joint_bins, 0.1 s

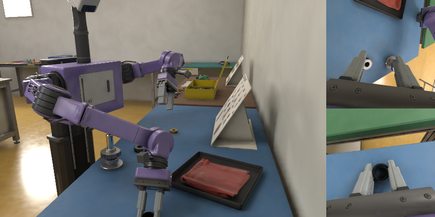R joints 95 28 60 67 -89 -97 -37, 670 -346 20, 28 -65 -71, -92 -40 0, 32. L joints 105 57 89 123 -58 -69 -90, 454 65 200, 23 -54 -81, -1 -83 55, 58. Torso joints 707. Base. Camera 1025 -782 466, -55 79 -27, 83 56 -2

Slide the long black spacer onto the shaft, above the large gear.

132 132 130 136 131 121 131 60 128 128 128 128 128 128 128 158 128 128 128 128
